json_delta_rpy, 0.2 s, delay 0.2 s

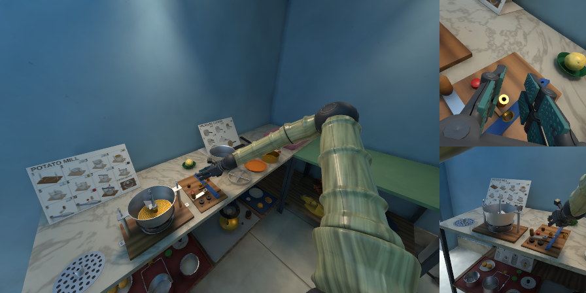R 824 -331 107, 60 55 -58, 68 -74 0, 30. Camera 129 -48 673, 77 -46 -45, -51 -86 0

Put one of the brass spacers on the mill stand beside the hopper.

{"arm": {"position": {"x": 2.8, "y": 5.9, "z": -20.2}}}
